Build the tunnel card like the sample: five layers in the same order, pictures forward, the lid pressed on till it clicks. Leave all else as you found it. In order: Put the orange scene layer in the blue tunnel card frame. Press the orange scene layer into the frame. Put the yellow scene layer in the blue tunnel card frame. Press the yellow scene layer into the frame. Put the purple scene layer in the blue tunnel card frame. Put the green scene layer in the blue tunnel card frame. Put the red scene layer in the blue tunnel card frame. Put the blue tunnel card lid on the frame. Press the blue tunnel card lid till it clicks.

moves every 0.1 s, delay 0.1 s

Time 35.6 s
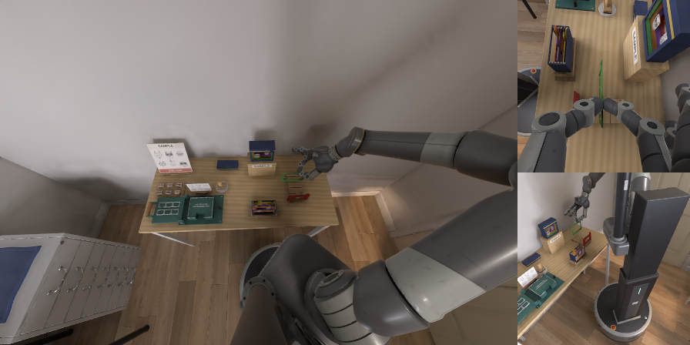C561 R545675343447584506500493600000t500488675i530605672m500508677r470606672e611551272 E540561

R462502463i500495503r500501499
R463501463500500501500i500497501r500502499
R463502463r500498501
R463502464i500499500r500497501
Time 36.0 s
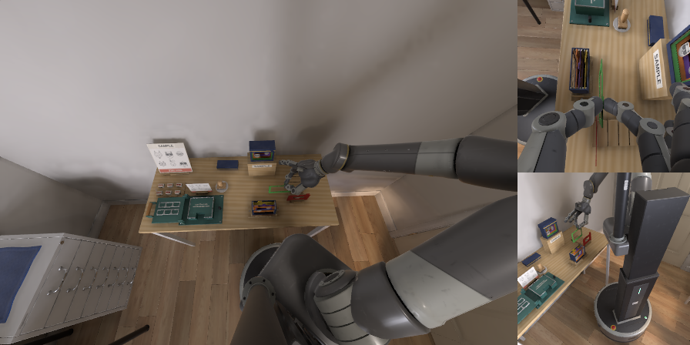C561 R531676329446584506500493600000t500488675i530600674m500508677r470606671e606545269 E540561

R464502465i500496502r500499500
R469501469i500495502r500497501
R477500477r500495503
R486501486
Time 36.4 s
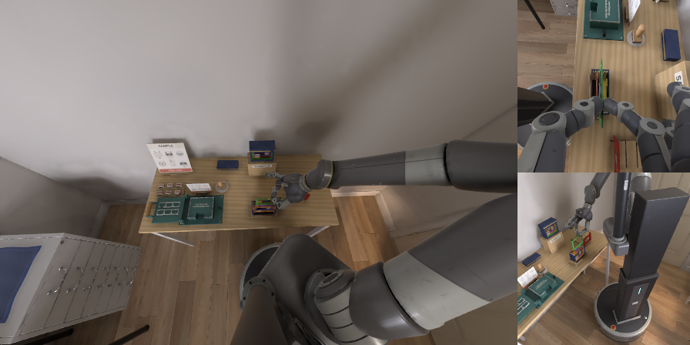C561 R517677316446584506500493600000t500488675i530595676m500508677r470601674e601542270 E540561

R495501494500500501500i500499500r500496502
hold
hold
hold
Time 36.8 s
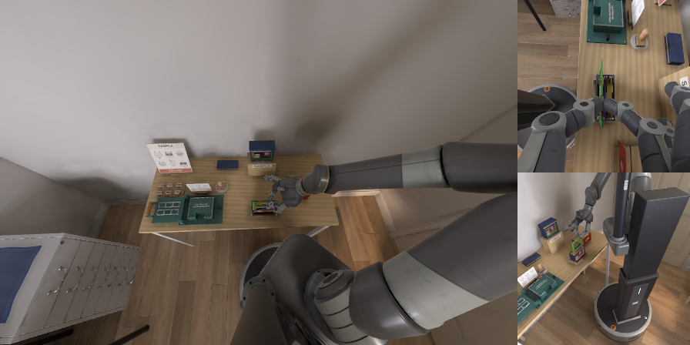C561 R516677314446584506500493600000t500488675i530594676m500508677r470597676e601542270 E540561

R499505502500501500500r500499500
R498511502
R499513501500501501500r500498500
R500512500
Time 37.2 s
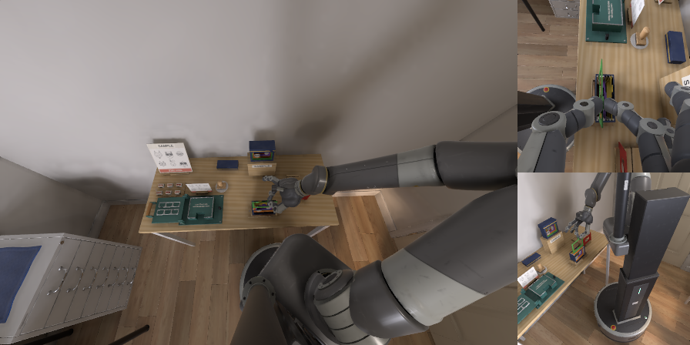C561 R515681314445583507502493600000t500488675i530594676m500508677r470595676e602545274 E540561

R500513500
R500516500
R500523500
R500530500
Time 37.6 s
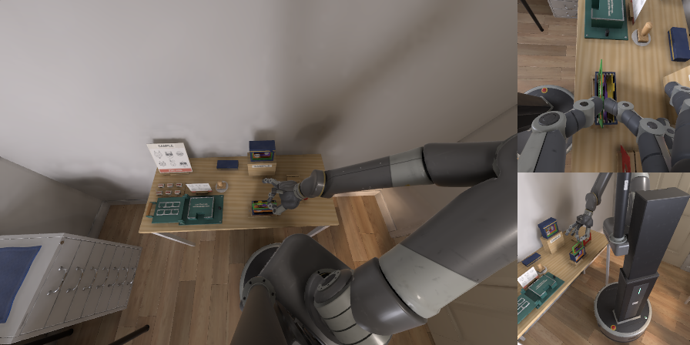C561 R515688315445583507502493600000t500488675i530594676m500508677r470594676e604551281 E540561

R500531500
R500529499500500499500
R500523499
R500517500
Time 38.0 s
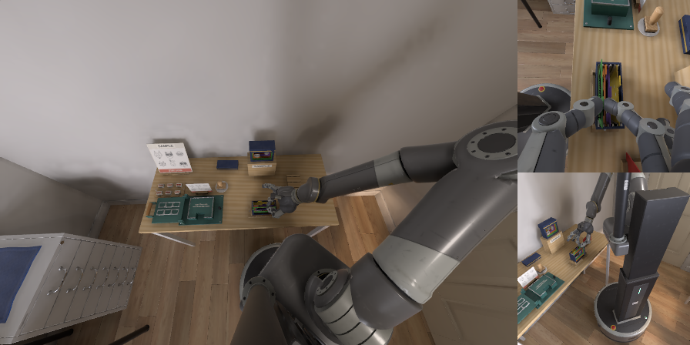C561 R515701314445583507502493600000t500488675i530594676m500508677r470594676e605561291 E540561

R500509500
hold
hold
hold
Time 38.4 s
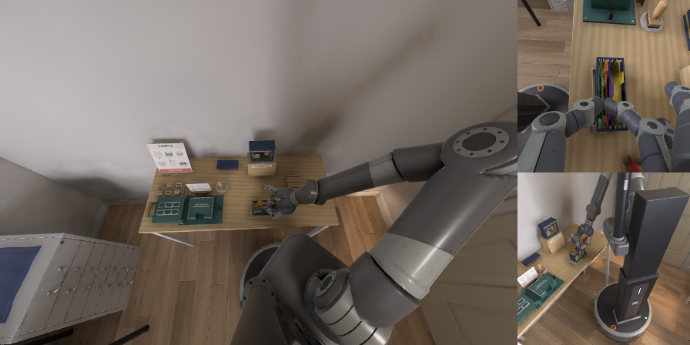C561 R515703315445583507502493600000t500488675i530594676m500508677r470594676e605563292 E540561

hold
R500499500t500504499m500494498
R500498500t500501500m500499500
R500497500t500498500m500501500
R500494500t500497500m500503500
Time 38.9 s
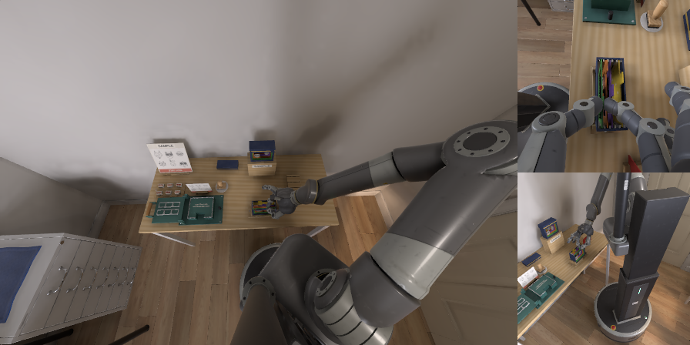C561 R515703315445583507502493600000t500487676i530594676m500509678r470594676e604562292 E540561

R501485500t500496499m500503499
R504476501t500495500i500509496m500506500r500509496
R516474504t500497500i500516491r500516492
R529478510500499500500i500517491r500517491
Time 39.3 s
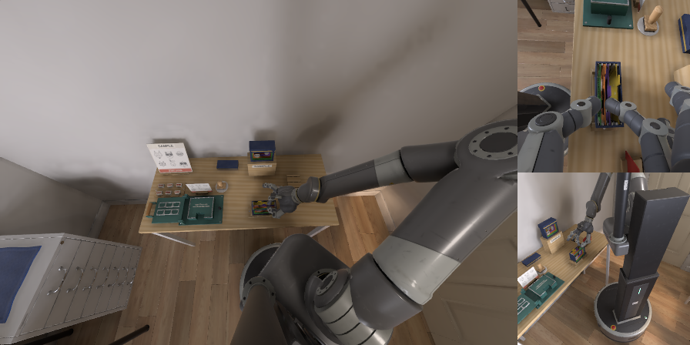C561 R517695315446584507502493600008t500483675i530599674m500514678r470599674e605554284 E540561

R542487515499499500500i500516490m500502500r500516489
R549496517499499500500i500513491r500514489
R551500518t500499501i500510492r500511491
R552501518i500507494e521509480
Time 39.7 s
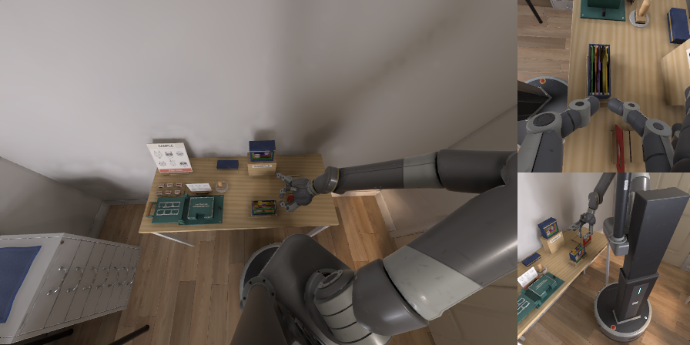C561 R538690322446584506501493600012t500482675i530620661m500516678r470621660e614554272 E540561

R552501518500499499500e518509483
R550502518e515510488
R547509517499500499500r500501499e514514495
R540517514
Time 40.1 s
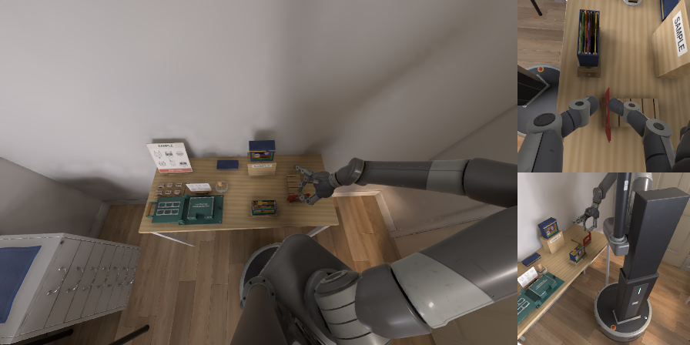C561 R560692330446584505500494600013t500481676i530624657m500516678r470624657e622559266 E540561

R526523509
R511526504
R502524501
R499519500
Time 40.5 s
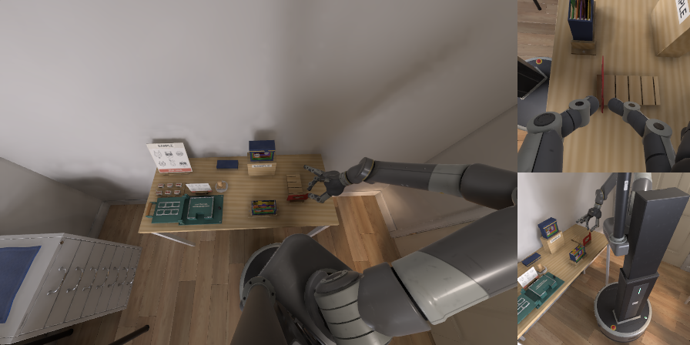C561 R568702333446584505500494600013t500481676i530624657m500516678r470624657e626568270 E540561

R499511500
hold
hold
hold
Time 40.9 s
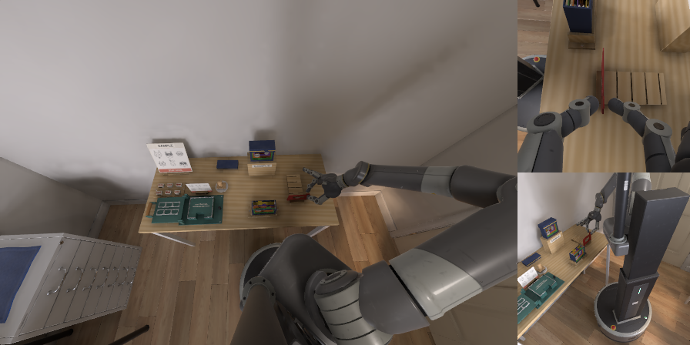C561 R567705333447584505500494600013t500481676i530624657m500516678r470624657e627570271 E540561

hold
Rt500505500m500496500
Rt500506500m500495500
Rt500506500
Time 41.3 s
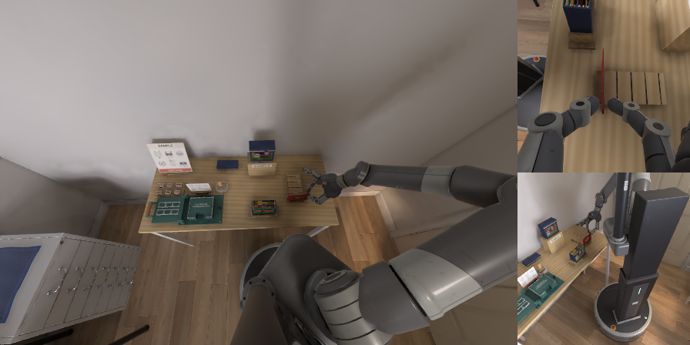C561 R567705333447584505500494600007t500484676i530624657m500514678r470624657e627570271 E540561

Rt500506500m500495500
R500499500t500506500m500495500
R500490500m500495500
R500480500t500503498i500499501m500495498r500499501
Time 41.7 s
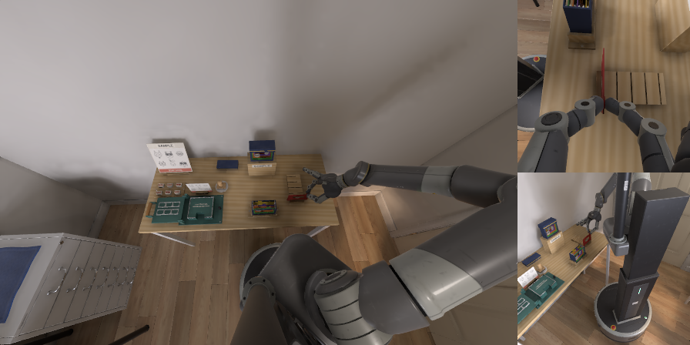C561 R567702333447584505500494600000t500489677i530624657m500511679r470624657e626568270 E540561

R500470499t500506496i500494505m500490495r500495504
R500462499t500508495i500493506m500487493r500493506
R497455499i500492506r500492506
R491454498500500501500t500509496i500492506m500487494r500492506
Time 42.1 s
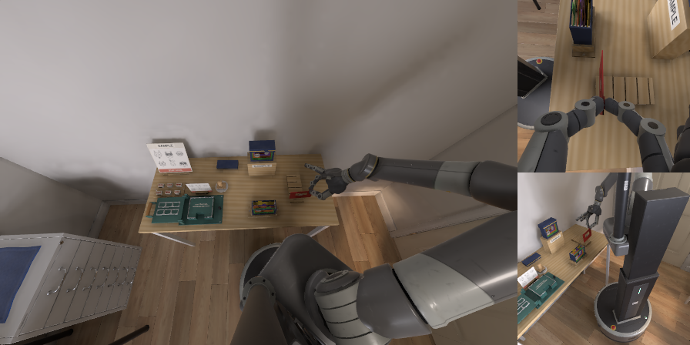C561 R566685332447585506500493600000t500489675i530616664m500509678r470617663e621557263 E540561

R478462494i500492506r500492506
R465473491i500492505r500492505
R456487489i500492505r500492505
R451497488500500502500i500492505r500492505
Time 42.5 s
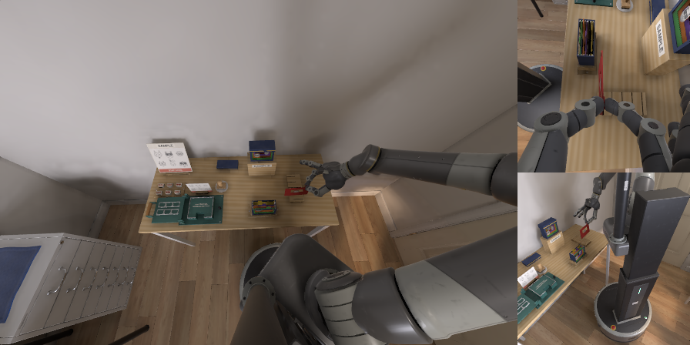C561 R551675328447584506500493600000t500489675i530606670m500509678r470607669e613546259 E540561

R451502487t500509497i500492505r500492504
R452502487i500492504r500492504
R452502488i500495502r500493504
R455502488i500496501
